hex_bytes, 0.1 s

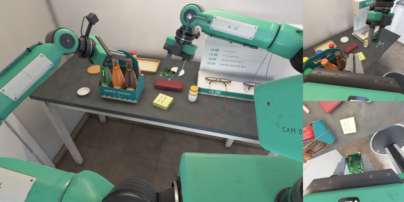R 76 404 599, -28 95 -13, 84 18 -52, 44. L -115 335 595, 68 51 52, 51 17 -84, 4. Camera 642, -1 69 72, 100 1 0

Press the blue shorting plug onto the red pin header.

79D72E81E82A801910AAC84385685683888B7E9FFF
